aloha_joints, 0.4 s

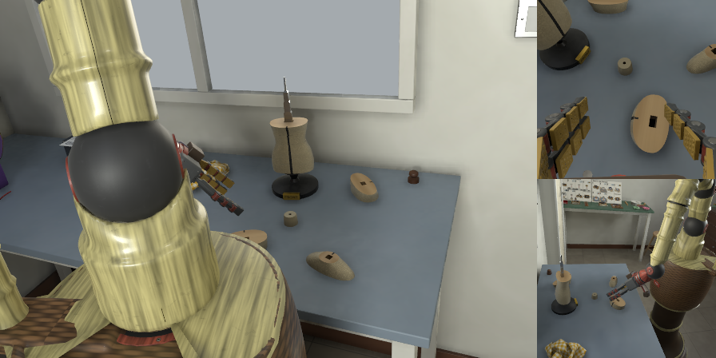R joints -26 19 42 107 99 -39 -15, 504 41 123, 33 -52 -79, -88 -48 -5, 97. Torso joints 301. Base. Camera -430 -268 692, 86 20 -48, 16 -98 -11
[-0.451, 0.333, 0.725, 1.861, 1.736, -0.674, -0.269, 0.73, 0.301, 0.000, 0.000, 0.000]

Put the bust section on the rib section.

[-0.527, 0.413, 0.720, 1.831, 1.941, -0.705, -0.169, 0.73, 0.301, 0.000, 0.000, 0.000]
